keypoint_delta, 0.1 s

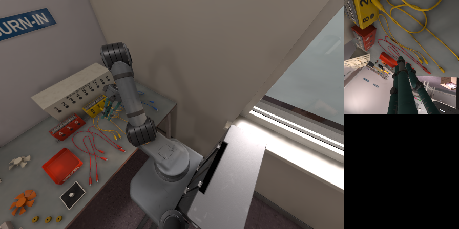R -406 616 419, -50 70 -51, 48 72 50, 24. Base. Camera 725, 0 82 58, 100 0 0

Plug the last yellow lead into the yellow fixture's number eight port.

R486503501554500462538500474
